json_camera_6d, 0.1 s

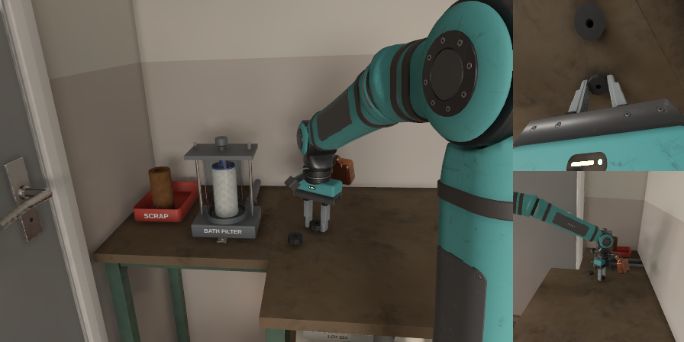R 150 132 935, 4 94 34, -79 -18 59, 32. Camera 469, -4 -94 -35
{"arm": {"position": [0.150, 0.132, 0.935], "rotation": [-0.612, 0.293, -0.735, -0.790, -0.182, 0.585], "gripper": 0.032}}

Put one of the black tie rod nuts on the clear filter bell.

{"arm": {"position": [0.149, 0.110, 0.927], "rotation": [-0.612, 0.293, -0.735, -0.790, -0.182, 0.586], "gripper": 0.000}}
